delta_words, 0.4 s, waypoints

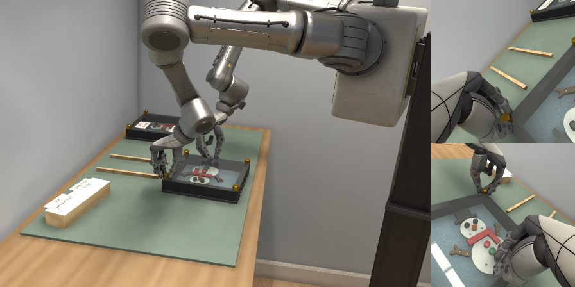R 27 565 1398, 20 97 -17, -96 16 -23, 5, tips 17 40 134, 25 61 135, 7 62 135, -11 43 72. L -111 567 1235, 0 100 0, 88 0 -48, 11, tips 16 -37 134, 26 -64 136, 6 -64 135, -11 -46 60. Base. Camera 635, 2 35 94, 100 -6 0

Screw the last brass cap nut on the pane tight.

R down 6 tipaway 0 open 11t500500500i500500500m501522507r500500500 L left 1 up 10 away 2 ccw 42 open 4t500503499i500498499m500498499r500500500 B500500500
